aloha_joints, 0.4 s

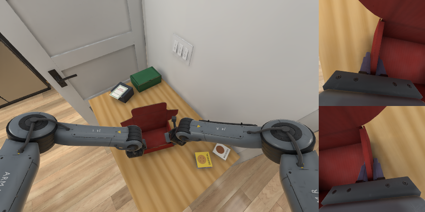R joints 84 16 -121 88 -42 -24 -40, 544 -43 21, 39 13 -91, 32 -95 0, 13. L joints 82 24 -119 102 -62 -38 6, 478 146 22, 40 13 -91, 32 -95 1, 13. Torso joints 507. Base. Head 4 55. Camera 232 4 770, 57 4 -82, 6 -100 0
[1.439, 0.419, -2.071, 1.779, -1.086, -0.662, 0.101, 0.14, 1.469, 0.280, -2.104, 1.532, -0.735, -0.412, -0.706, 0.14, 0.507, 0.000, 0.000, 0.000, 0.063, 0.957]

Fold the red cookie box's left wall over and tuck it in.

[1.478, 0.451, -2.110, 1.722, -0.900, -0.599, -0.246, 0.08, 1.447, 0.284, -2.050, 1.557, -0.857, -0.504, -0.482, 0.08, 0.508, 0.000, 0.000, 0.000, 0.061, 0.956]
